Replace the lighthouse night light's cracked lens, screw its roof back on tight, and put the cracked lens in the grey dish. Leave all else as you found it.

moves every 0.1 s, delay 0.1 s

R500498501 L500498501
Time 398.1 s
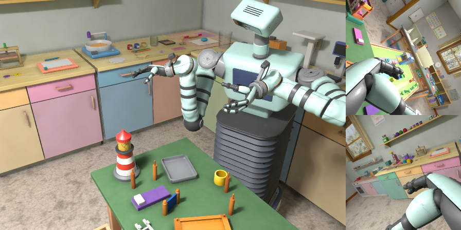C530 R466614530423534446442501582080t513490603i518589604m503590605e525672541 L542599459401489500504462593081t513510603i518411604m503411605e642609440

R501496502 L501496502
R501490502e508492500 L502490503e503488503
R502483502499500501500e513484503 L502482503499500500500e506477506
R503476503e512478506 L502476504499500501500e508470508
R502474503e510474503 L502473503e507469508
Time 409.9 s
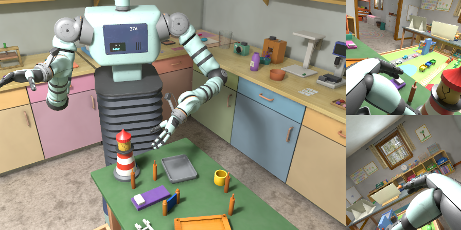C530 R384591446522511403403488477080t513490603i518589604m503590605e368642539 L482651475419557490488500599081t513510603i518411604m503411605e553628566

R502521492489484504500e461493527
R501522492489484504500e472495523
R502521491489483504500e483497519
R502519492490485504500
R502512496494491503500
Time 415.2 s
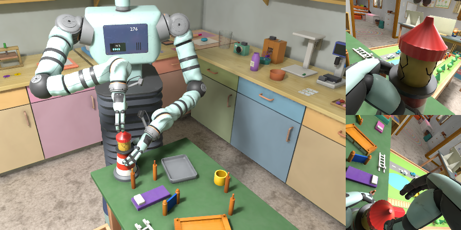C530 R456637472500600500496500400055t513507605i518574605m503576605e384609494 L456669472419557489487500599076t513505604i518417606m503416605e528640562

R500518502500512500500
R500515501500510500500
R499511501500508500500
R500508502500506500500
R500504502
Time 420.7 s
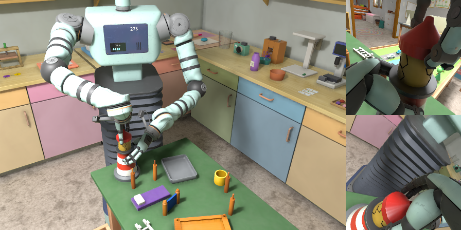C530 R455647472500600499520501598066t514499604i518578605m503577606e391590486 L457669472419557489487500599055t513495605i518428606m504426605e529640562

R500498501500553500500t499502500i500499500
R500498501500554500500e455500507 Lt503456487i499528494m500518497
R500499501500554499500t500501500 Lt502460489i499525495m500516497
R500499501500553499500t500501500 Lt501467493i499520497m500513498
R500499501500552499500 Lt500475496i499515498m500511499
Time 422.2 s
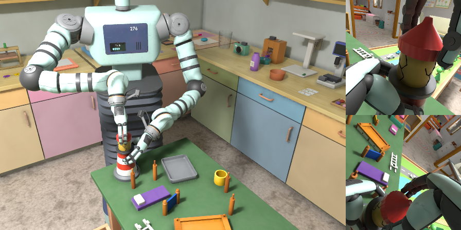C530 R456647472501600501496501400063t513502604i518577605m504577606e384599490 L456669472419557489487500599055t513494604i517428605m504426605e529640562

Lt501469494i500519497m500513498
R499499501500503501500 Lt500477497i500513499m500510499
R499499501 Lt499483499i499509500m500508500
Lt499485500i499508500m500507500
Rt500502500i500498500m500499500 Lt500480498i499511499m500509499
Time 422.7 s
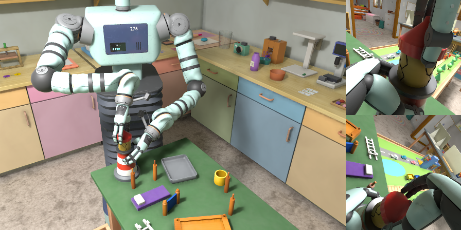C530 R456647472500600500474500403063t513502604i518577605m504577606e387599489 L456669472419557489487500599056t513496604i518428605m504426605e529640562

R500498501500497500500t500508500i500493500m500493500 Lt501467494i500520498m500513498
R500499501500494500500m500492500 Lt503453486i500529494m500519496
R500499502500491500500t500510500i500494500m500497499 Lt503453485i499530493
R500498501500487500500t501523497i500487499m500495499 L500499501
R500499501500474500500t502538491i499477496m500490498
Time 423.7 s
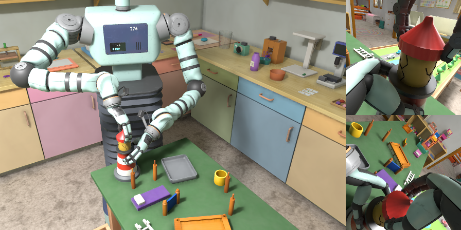C530 R456647472499600500563501422047t513510605i518570605m503570605e369596491 L457669472419557489487500599055t513495605i518428605m504426605e529640562

R500499502501447500500t502536490i499475495m501488498 Lt499486499i499507500m500507499
R500499501500449500500t502528494i499481497m500491499 Lt499479498i500512499m500509499
R500499500500449499500t502520496i499486498m500493499 Lt501465493i500521497m500514498
R500499500501448499500t501513498i499490499m500496499 Lt503452486i499529494m500519497
R500499501501446499500t500512499m500495500 Lt503453485m500519496
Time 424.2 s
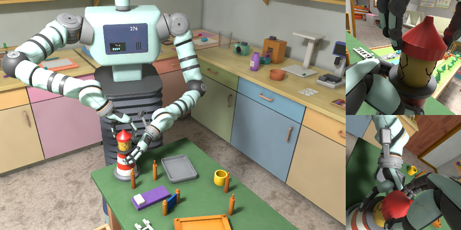C530 R456647472499600500598501520049t514509604i518571605m503570605e367587489 L456669472419557489487500599055t513495604i518428605m503426605e528640562

R500498502501446500500t499520497i500485498m501492499 Li499529493
R500498502501447500500t501533492i500476496m501488498 Lt502454486i499529494
R500498502500447500500t504544484i499469492m501484496 Lt501458488i499526495m501517497
R500498502500446500500t504545484 Lt500465492i499521497m501514498
R500498501500446500500t505546483i499469492m500484496 Lt499473496i500515499m501511499
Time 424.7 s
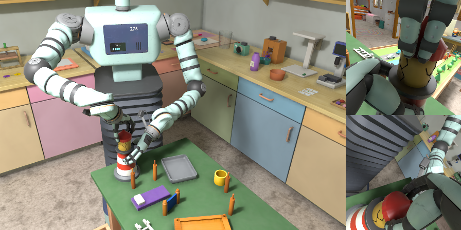C530 R455647472500600500535499594048t512509604i517569605m503569605e390590486 L456669472419557489487500599055t513495605i518429605m504426605e528640562

R500498501500447500500t505544484i500470492 Lt499480498i500510499m500508499
R500498502499447501500t504540487i501473494m501486497 Lt498485499i500507500m500506500
R500499502499447501500t502533491i501478496m502489498 Lt498486499i499507500
R499498501499447501500t500525495i500483498m501492499 Lt499477497i499512499m500509499
R499498501499463501500t499519497i499488499m501495499 Lt500463493i499521497m500514498
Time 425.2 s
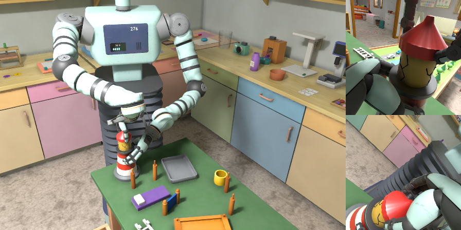C530 R456647472501600501448500585048t513508605i518569605m503569605e408588488 L457669472419557489487500599056t513496604i518428605m504426605e528640562

R499499501500484501500t499515498i500490499m500496499 Lt502453486i499529494m501519497
Ri500490499 Lt502453485i499529494m501519496
Rt500522497i500486498m501493499 Lt502453485
Rt501529494i499482497m501491498
R499498501499502500500t500513499i500492499m500496499 Lt501456487i499527495m500517497
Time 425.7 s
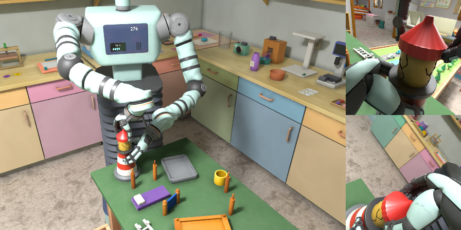C530 R456647472500600501429499570049t513508604i518569605m504569605e412587489 L457669472419557489487500599054t513495605i518429605m504426605e528640562

R499498501499505500500t500499500i500501500m500501500 Lt500463492i499522497m500514498
R499498501500509500500i500502500m500502500 Lt499471495i499517498m500511498
R499498501500513500500t501498500i500502500m500502500 Lt498479497i500511499m500509499
R500499502500525500500i500503500m500502500 Lt498485499i500508500m500507500
R499499502500541500500t501497500i500504500m500504500 Lt498486499i500507500
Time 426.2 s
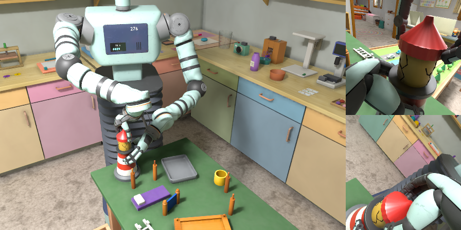C530 R456647472499600500449500586054t512505604i518572605m504572605e410587488 L457669472419557489487500599056t513495604i518428605m504426605e529640562

R499499501500550500500t501495500i500505500m500505500e470502494 Lt499477498i499513499m500510499
R499498501500553500500t501497500 Lt500463493i499522497m500515498
R499498501500554500500t500499500 Lt502453486i499529494m500519496
R500498501500553499500 Lt502453485i499529494
R500499501500553499500
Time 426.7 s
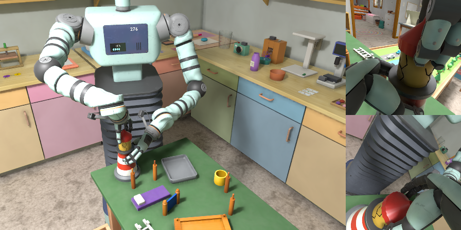C530 R456647472499600500543500590063t513501604i518577605m503576605e388590486 L457669472419557489487500599055t513495604i518429605m503426605e529640562

R500499501500553499500
R500499501500553499500t500501500e457495507 Lt502456486i499528494m501518496
R500499501500554500500 Lt501462490i499523496m501515497
R500498501499552500500 Lt500470495i499518498m501512498
R501498501499550499500 Lt499478498i499512499m500509499
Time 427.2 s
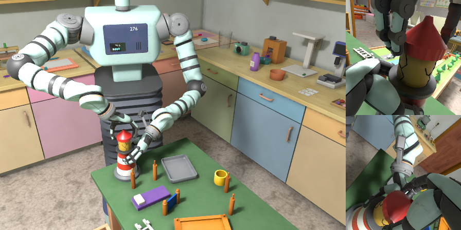C530 R456647472498600500599502512062t513502604i518577605m503576605e367585489 L457669472419557489487500599055t513495604i518428605m504426605e529640562

R501499503500548499500e488503505 Lt498485499i499508499m500507499
R501499502500549499500 Lt498486499i499507499
R501498500499551499500e504525505 Lt499478498i499511499m500509499
R501497499499553500500 Lt501465494i499520498m500514498
R501498499499554500500 Lt503453486i499529494m500519496
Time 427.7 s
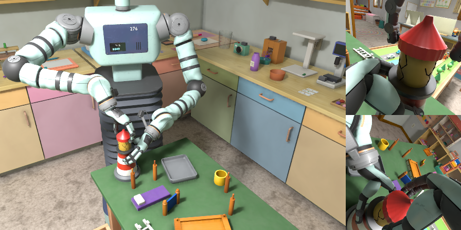C530 R456647472500600501568501427062t513502604i518577605m503576605e366592491 L456669472419557489487500599055t513495604i518428605m504426605e529640562

R500499500499554500500 Lt503453485
R500499500499553501500 Li499529494
R500498500499553502500e546508495
R500498501499543502500 Lt502457488i499527495m501518497
R500498501499522501500 Lt501463492i499523497m501515498
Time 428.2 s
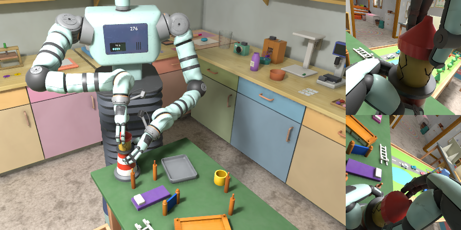C530 R456647472501600500480501402062t513502604i518577605m503576605e386598489 L457669472419557489487500599054t513494605i518428605m504426605e529640562

Lt500471495i499517498m500512499
Lt499480497i499512499m500509499
Lt499485499i499508500m500507500
Li499509500m500508499
Rt500504500i500497500m500498500 Lt500475497i499515499m500511499
R501499501500498500500t500506500i500491500m500492500 Lt501461491i499524496m500516497
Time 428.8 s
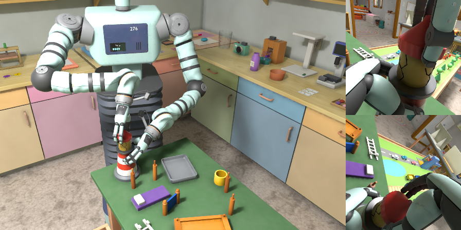C530 R456647472500600500475500403062t513502604i518577605m503576605e387598489 L457669472419557489487500599056t513496604i518428605m504426605e529640562

R500499501500494500500t500506500i500494500m500490500 Lt503453485i499529493m500519496
R500499501500490500500t500506500i500494500m500495500 Li499529493
R500499501500486500500t500506500m500499500 Lt503453485
R500499501500472500500t500524498i499485499m500494499 Lt502455486i499528494
R500499501501456500500t502539490i499475495m500488497 Lt501460490i499524496m501516498
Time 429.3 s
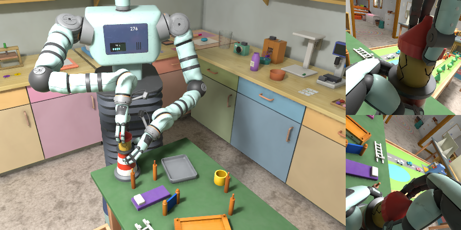C530 R456647472500600500494500400050t514507604i518570605m503570605e381599490 L457669472419557489487500599054t513494605i518429605m503426605e529640562

R500499501500449500500t503545485i499471492m501485496 Lt500468494i499519498m501513499
R499499501500447499500 Lt499476497i499513499m501510499
R499499501501446499500t503544484i499470492m501484496 Lt499484498i499509499m500508499
R499499501501446500500t502543485 Lt499486499i499508499m500507499
R499499501501447500500t502539488i499474494m501485497 Lt499480498i499511499m500509499
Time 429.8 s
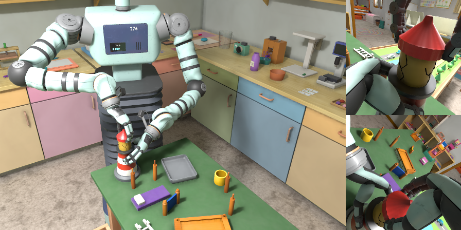C530 R456647472499600501579502439047t514509605i518569605m503569605e364591491 L457669472419557489487500599056t513495604i518428605m504426605e529640562

R499499501501449499500t501532492i499478496m501489498 Lt500467494i499519498m500513498
R499499500500450499500t500524496i499484498m501491499 Lt503453486i499529494m500518496
R500499500500448500500t499515498i499489499m500494499 Lt503453485m500519496
R500499501501446500500t498511499i499491500m500495500 Li499529494
R500499501502446500500t498512499i499490499m500494499 Lt502455486i499528494
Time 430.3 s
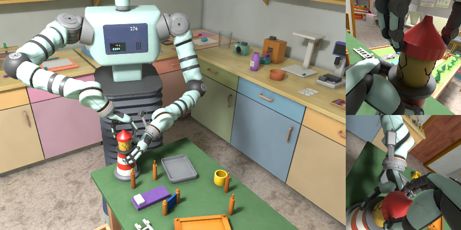C530 R456647472498600499595502532049t514508605i518570605m503570605e371589489 L456669472419557489487500599054t513494604i518429605m503426605e528640562

R500499501501447500500t499522497i499484498m501491499 Lt501459489i499525496m501516498
R500498501501446500500t501536491i499475495m501486497 Lt500466493i499520497m501514498
R500498501501446501500t502545485i499469492m501483496 Lt499474496i499515499m501511499
R500499501500446501500t502545484 Lt499482498i499510499m500508499
R500498501500446500500i499469491 Lt498487499i499507500m500507500
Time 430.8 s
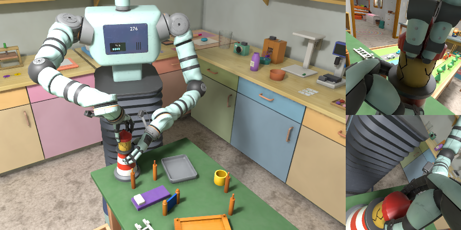C530 R456647472500600500524500597047t513509605i518569606m503569605e396589486 L457669472419557489487500599055t513495604i518428605m504426605e528640562

R500498501500447501500t502543485i499470492 Lt498486499
R500499501500447501500t502539488i500473494m501485497 Lt499477497i499513499m500510499
R500498501500448501500t501532492i500478496m501488498 Lt501463493i499522497m500515498
R500498502500464501500t500524495i499484497m501491498 Lt502453486i499529494m500519496
R500499502500485501500t500517498i499489499m500493499
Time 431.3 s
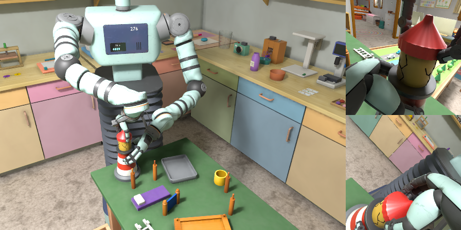C530 R456647472500600500439500579048t512508605i519568606m504569606e411587488 L457669472419557489487500599055t513495604i518428605m504426605e528640562

Rt500513499i499492499m500495499 L499499501500500499500t502453485i499529494
Rt500516499i499491499m500494499
Rt501525496i499486497m500492498 Lt502457488i499527495m501518497
Rt501529495i499483497m500491498 Lt501464492i500522497m501514498
R500498501500502500500t500512499i500493499m500496499 Lt500472495i500516498m501511498
R500498501500505500500t500499500i500501500m500501500 Lt499480498i500511499m501509499
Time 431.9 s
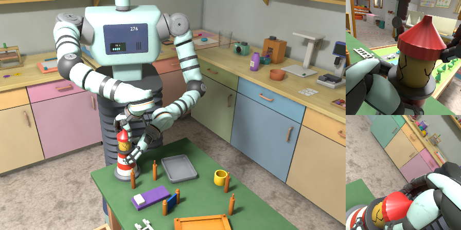C530 R456647472499600500429499571048t512507604i518568605m503569605e412587489 L457669472419558489486500599055t513495605i518429605m504426605e528640563

R500498501500509500500t500498500i500501500m500501500 Lt498487499i499507500m500506500
R500498502500513500500t500497500i500502500m500501500 Lt498484499i499508500m500508500
R500499502499527500500t500497500i500502500m500502500 Lt499475497i499514499m500511499
R499499501499543500500t500496500i499504500m500504500 Lt501462491i499523496m500516497
R499499501500551500500t501496500i499506500m500505500e469503494 Lt503453486i499530494m500519496
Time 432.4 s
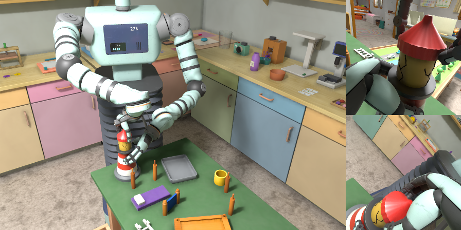C530 R456647472499600499458500591055t512504604i519572605m503572605e407588488 L457669472419558489487500599055t513495604i518428605m504426605e528640562

R499498501500553499500t501498500i499504500 Lt503453485
R499498501500553499500
R499499501500553499500 Lt503455486i499528494
R500499501500553500500t500501500e452503504 Lt502459489i499525495m501516497
R500499501500553500500 Lt501466493i500521497m501514498
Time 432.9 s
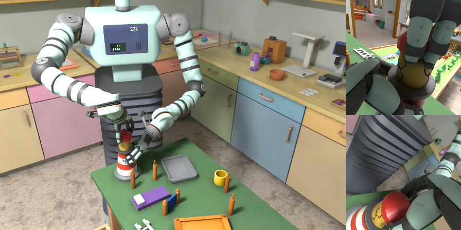C530 R456647472498600500553501585062t513501604i518577605m503576605e383590487 L457669472419558489487500599054t513494605i517429605m503426605e528640562

R500499501500554499500 Lt500474496i500515499m501511499
R500499501499554499500 Lt499481498i500510499m500508499
R500498501499551499500 Lt499486499i499507500m500507500
R500498501499549499500 Lt499484499i499509500m500508499
R500499502500548499500 Lt500474497i499515499m500512499
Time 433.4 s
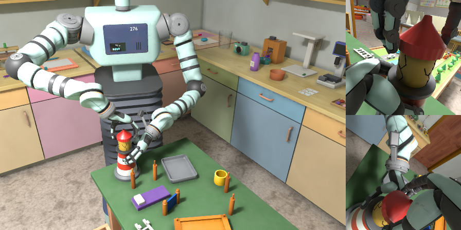C530 R456647472498600500600502501062t513502604i518577605m503576605e365584489 L456669472419558489487500599056t513495604i518428605m504425605e528640562

R501499502500548499500 Lt502460490i499525496m500517497
R501498500500549500500 Lt503453485i499530493m500519496
R501498499499551500500
R501498500499553500500
R500498500498554500500 Lt503455486i499528494
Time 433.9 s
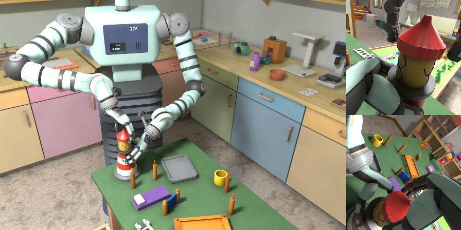C530 R456647472499600502568502427062t513502604i518577605m503576605e367589490 L456669472419558489487500599054t513494604i517429605m503426605e528640562

R500499500499554501500 Lt502459489i500525495m501516497
R500499500499554501500e546506495 Lt501467493i500520497m501514498
R500498500499543502500 Lt500475496i500515498m501511498
R500498501499522502500 Lt498482498i499509499m500508499
R499498501 Lt498486499i499507500m500507500
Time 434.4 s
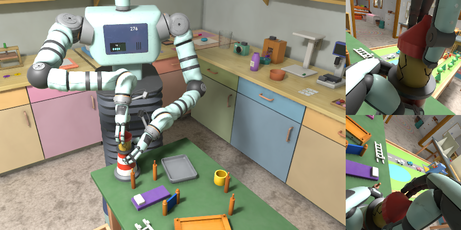C530 R457647472501600500476500403062t513502604i518577605m503576605e388594488 L457669472419558489487500599055t513495604i518428605m504426605e528640562

Lt498483499i499509500m500508500
Lt499474497i499515499m500511499
Lt501461491i499524496m500516497
Rt500502500i500498500m500498500 Lt503453485i499529493m500519496
R500499501500497500500t500508500i500492500m500492500 Li499529493
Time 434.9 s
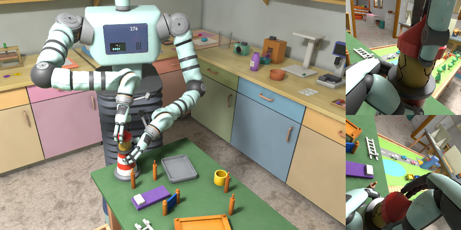C530 R456647472500600500474500403062t513502604i518576605m503576605e389594488 L456669472419558489487500599055t513495604i518429605m504426605e528640562

R500499501500494500500t500503500i500498500m500498500 Lm500519496
R499499501500491500500t501517499i500490500m500495499 Lt502455486i499528494
R499499501500486500500t502532494i499481498m500491498 Lt502460489i499524495m500516497
R499499501500472500500t503544486i499472494m500486497 Lt500468493i499519497m500513498
R499499501500456500500 Lt499476497i499514499m500510499
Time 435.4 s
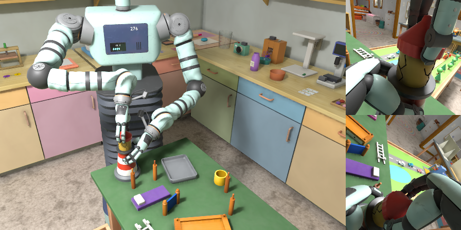C530 R456647472500600500501500400048t514509605i517570605m503570605e382595489 L456669472419558489487500599055t513494605i518428605m504426605e528640562

R499499501500448499500t503544484i500469492m501484497 Lt499483499i500509500m500508500
R499499500500446499500 Lt499487499i500507500m500507499
R500499501500446500500t502541486i499471493 Lt499486499i500508500
R500499501501446500500t501536489i498475494m501486497 Lt500475497i499515499m501511499
R500499501501448500500t500529493i498480496m501489498 Lt501461491i499524496m501516498
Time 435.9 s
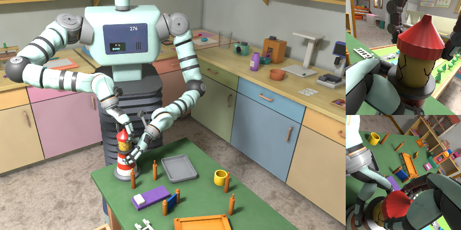C530 R456647472499600501585502447047t514510605i518570605m503570605e365588490 L456669472419558489486500599056t513495604i518428606m504426605e528640562

R500499501500450499500t500521496i499485498m501492499 Lt503453485i499529493m500519496
R499499500500450499500t499515498i499490499m501495499
R499499500501449500500t499513498i499491499
R500498501501447500500t499517498i499487499m501493499 Li499528494
R500498501501446499500t500528494i499479497m501489498 Lt501460489i499524495m501516497
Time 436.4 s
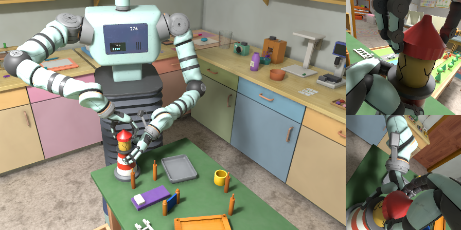C530 R456647472499600500592501539049t514509604i518571605m503571605e371586488 L456669472419558489486500599054t513494605i518429605m503426605e528640562

R500498501501446499500t502542487i499471493m501484497 Lt500467493i499519497m501513498
R500498501500446500500t503544484i499469492m501483496 Lt499475497i499513499m500510499
R500498501500446500500t503545484i499469492m501483496 Lt498482499i500509500m500508500
R500498501500446501500 Lt498486499i500506500m500506500
R500498502500447501500t503542486i499471493m501484497 Lt498484499i500507500m500507500
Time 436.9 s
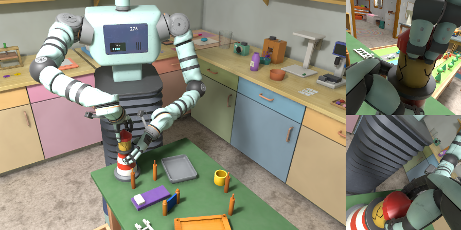C530 R456647472500600500525500597047t513509605i518570605m503570605e390589486 L456669472419558489486500599056t513496605i518428605m504426605e528640562

R500498502500447501500t502536489i499476495m501486497e546492504 Lt499474497i499514499m500511499
R500498501500446500500t501529493i500481497m501490498 Lt501460490i499524496m500516497
R500498501500446500500t501522496i500486498m501492499 Lt503452485i499529494m500519496
R500498501500462501500t500517498i499489499m501494499
R500498501499484501500t500515498i499491499m501495499
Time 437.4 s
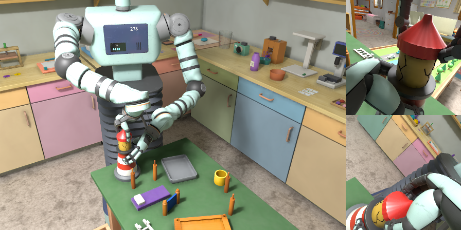C530 R456647472500600500431500573049t513508604i518569605m503570605e412586488 L456669472419558489486500599054t513494605i518429606m504426605e528641563

Rt500520498i499488499m501494500 Lt502454485
Rt501529494i499482497m501490498 Lt501458488i499525495m500516497
Rt502536491i499477496m501488498 Lt500466493i499520497m500514498
R499498501500502500500t500517498i499490499m500495499 Lt499474496i499514499m501511499
R499498501500505500500t500499500i500501500m500501500 Lt498482498i499509499m501508499
R499498501500508500500t500498500i500502500 Lt498487499i499505499m500506499
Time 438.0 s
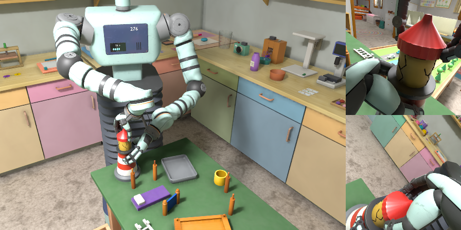C530 R456647472500600500431500572049t513508605i518569605m503570605e412586488 L456669472419558489486500599055t513495605i518429606m504426605e528641563

R500498502500512500500t501498500i500502500m500502500 Lt498484499i499508499m500508499
R500499502500525500500t501498500i500502500m500502500 Lt500474497i499515499m500511499
R499499502500542500500t501497500i500504500m500504500 Lt502460490i499524496m500516497
R499499501500551500500t501495500i500505500m500505500 Lt503453485i499529494m500519496
R499499501500553500500t500497500
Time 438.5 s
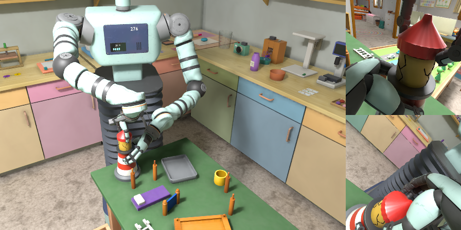C530 R456647472499600500465500594056t513504604i518573605m503573605e407586487 L456669472419558489487500599055t513495604i518429605m504426605e528640562

R499498501500553499500i499502500e455504497 Li499529494
R500498501500553499500 Lt502456486i499528494
R500499501500553499500t500501500 Lt501461490i499524496m500516498
R500500501500553499500 Lt500469494i499518498m500513498
R500499501500554499500e457494506 Lt499477497i500513499m500510499
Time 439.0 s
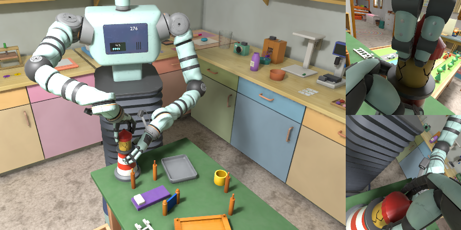C530 R456647472499600500568501574063t513501604i517577605m503577605e378589487 L456669472419558489487500599054t513494604i518429605m503426605e528640562

R500498500500554500500 Lt499484499i500509500m501508500
R500498500500551500500 Lt499488500i500506500m501506500
R501499501499547499500 Lt499484499i499508500m500508499
R501499503500546499500e489497503 Lt500472496i499516499m500512499
R501498503500547499500e493517505 Lt502458489i499526495m500517497
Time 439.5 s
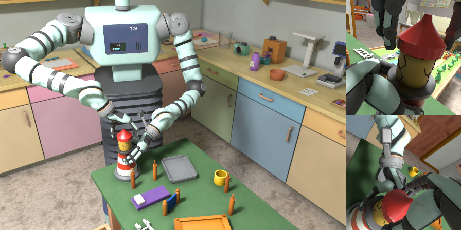C530 R456647472498600500599502487062t513502604i517577605m503577605e365581489 L456669472419558489487500599056t513495604i518428605m504426605e528640562

R501498501499549499500 Lt503453485i499529493m500519496
R501498499499551500500
R500498499499553500500 Lm500519496
R500499499499554500500 Lt502456486i499527494
R501498500499547500500 Lt501462490i499523496m500515497
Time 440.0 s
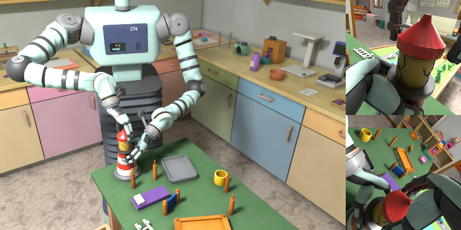C530 R456647472500600501555501417062t513502604i517577605m503577605e369590489 L456669472419558489487500599054t513494605i518429605m504426605e528640562

R501498500499526501500 Lt500470495i499518498m500512499
R500499500499508502500 Lt499478497i499512499m500509499
R499499501 Lt499484499i499508500m500507500
Lt499486499i499506499
Rt499504500i500497500m500496500 Lt499480498i500510499m500509499
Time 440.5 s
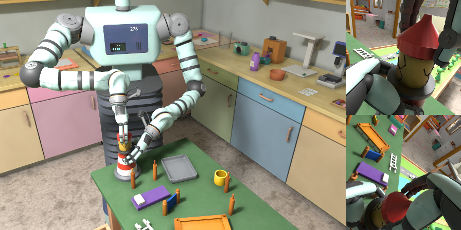C530 R456647472500600500515500401062t513502604i517577605m503577605e379594488 L456669472419558489487500599056t513495604i518428606m504426605e528640562

R500499501500497500500t499510500i500491500m500491500 Lt501468495i499519498m500513498
R499499501500493500500t500502500i500499500m500499500 Lt503454486i499528494m500519496
R499498501500490500500t501514499i500493500m500497499 Lt503453485i499529494
R499498500500482500500t502529495i500483498m500493498
R499499500500466500500t503543487i500473495m500486497 Lt503455486
